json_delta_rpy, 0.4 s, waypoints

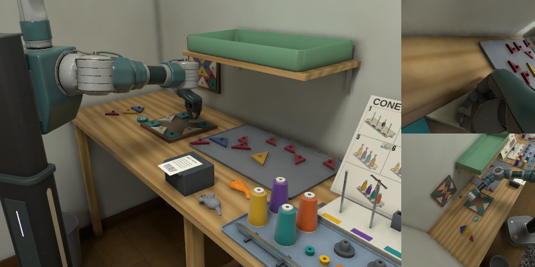R 649 -259 35, 0 0 -100, -3 -100 0, 1, tips 16 34 124, 16 57 125, 6 44 67, -10 42 59, -22 40 54. Base. Camera -732 -727 558, 88 28 -39, 29 -96 -3

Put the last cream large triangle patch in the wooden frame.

{"arm": {"position": {"x": -0.1, "y": -0.9, "z": -2.5}, "rotation": {"roll": 0.0, "pitch": 0.0, "yaw": -1.0}, "grip": 0.00, "thumb": {"thumb_x": 0.6, "thumb_y": 4.5, "thumb_z": -1.2}, "index": {"index_x": 0.6, "index_y": -4.4, "index_z": -1.4}, "middle": {"middle_x": 0.0, "middle_y": 0.0, "middle_z": 0.1}, "ring": {"ring_x": -0.1, "ring_y": 0.0, "ring_z": 0.0}, "little": {"little_x": 0.8, "little_y": 0.2, "little_z": -0.7}}, "base": {"forward": -0.1, "left": 0.1, "turn_left": 0.0}}
